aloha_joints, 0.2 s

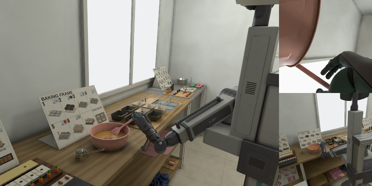R joints -64 64 31 -127 -87 76, 463 382 143, 85 -52 6, 28 56 78, 30, tips 14 25 122, 24 70 123, 6 70 123, -9 32 78, -18 32 70. Torso joints 596. Base. Camera -259 1168 570, 65 -72 -25, -74 -68 4
[-1.109, 1.121, 0.031, -2.216, -1.514, 1.325, 0.32, 0.014, 0.025, 0.122, 0.024, 0.070, 0.123, 0.006, 0.070, 0.123, -0.009, 0.032, 0.078, -0.018, 0.032, 0.070, 0.596, 0.000, 0.000, 0.000]

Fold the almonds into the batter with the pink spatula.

[-1.109, 1.121, 0.031, -2.216, -1.514, 1.325, 0.23, 0.015, 0.031, 0.122, 0.024, 0.067, 0.123, 0.006, 0.067, 0.123, -0.009, 0.032, 0.078, -0.018, 0.032, 0.071, 0.596, 0.000, 0.000, 0.000]
